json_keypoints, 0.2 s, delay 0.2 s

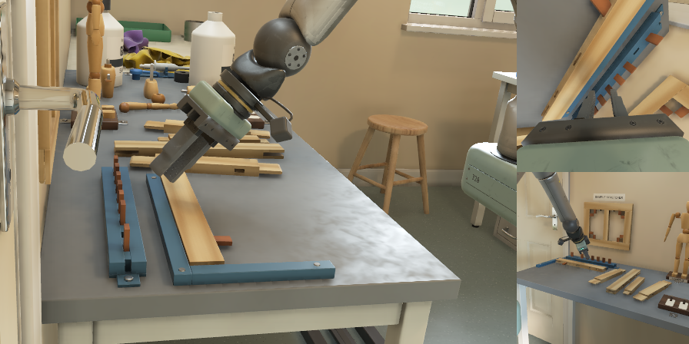R 688 62 846, 65 1 -76, 57 67 49, 28. Camera 799 856 1121, -27 -91 -32, -96 26 9
{"arm": {"points": [610.7, 61.7, 937.7, 675.0, 46.5, 834.8, 702.0, 78.3, 858.0]}}

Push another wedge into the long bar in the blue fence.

{"arm": {"points": [642.6, 28.9, 942.8, 710.8, 5.6, 844.0, 715.3, 52.9, 847.4]}}
